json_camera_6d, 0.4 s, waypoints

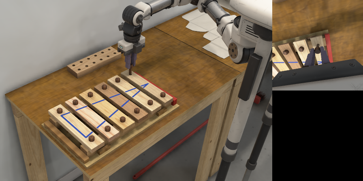R -24 -110 1526, -5 78 62, 72 -40 57, 19. Base. Camera 994, 4 -78 -63
{"arm": {"position": [-0.024, -0.110, 1.526], "rotation": [-0.692, -0.477, 0.542, 0.720, -0.401, 0.567], "gripper": 0.019}, "base": [0.000, 0.000, 0.000]}

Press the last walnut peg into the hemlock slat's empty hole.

{"arm": {"position": [-0.025, -0.086, 1.545], "rotation": [-0.692, -0.478, 0.541, 0.720, -0.400, 0.567], "gripper": 0.000}, "base": [0.000, 0.000, 0.000]}
